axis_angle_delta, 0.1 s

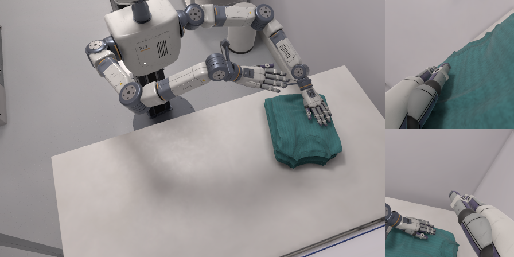R 545 263 383, -2 39 -92, 55 77 31, 30, tips 55 104 74, 27 144 97, 5 154 102, -18 145 97, -40 123 85. L 647 552 37, 42 -4 -91, -90 9 -42, 28, tips 55 -104 75, 27 -144 97, 4 -150 106, -18 -145 97, -40 -123 85. Base. Camera 1057 -245 1333, -43 18 -89, 46 89 -4

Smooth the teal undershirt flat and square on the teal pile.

right position: 0.0 0.0 0.0; gripper: 2.9; thumb: 0.0 0.0 0.0; index: 0.0 -0.1 0.1; middle: 0.0 -0.1 0.1; ring: 0.0 0.0 0.0; little: 0.0 0.0 0.0
left position: 0.0 0.0 -0.6; rotation: 0.48 -0.88 0.00 0.5; thumb: 0.0 0.0 0.0; index: 0.0 0.0 0.0; middle: 0.0 -0.3 -0.4; ring: 0.0 0.0 0.0; little: 0.0 0.1 0.0
base: 0.0 0.0 0.0
